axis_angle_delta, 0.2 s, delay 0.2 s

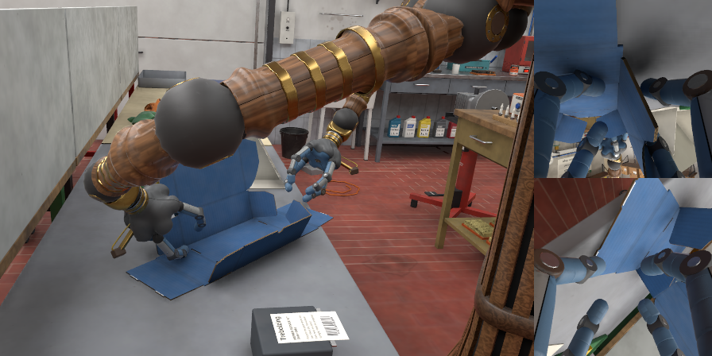R 525 -172 62, 14 78 -62, 36 54 76, 63, tips 0 -41 179, 42 0 179, 0 41 179, -42 0 179. L 635 244 44, -3 -75 -66, 81 37 -45, 64, tips 0 42 178, 43 1 179, 0 -42 179, -41 0 179. Base. Camera -51 1076 558, 46 -83 -33, -86 -50 6

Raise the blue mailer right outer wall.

right position: 0.0 0.1 -0.2; rotation: -0.76 0.33 -0.56 0.2; index: 0.0 0.0 0.0; middle: 0.0 0.0 0.0; ring: 0.0 0.0 0.0
left position: 0.0 -0.1 -1.2; rotation: -0.45 -0.88 -0.16 1.7; gripper: 6.4; thumb: 0.0 0.0 0.0; index: 3.4 2.1 0.3; middle: 0.0 0.0 0.0; ring: 0.1 -0.5 -0.1
base: 0.0 0.0 0.0
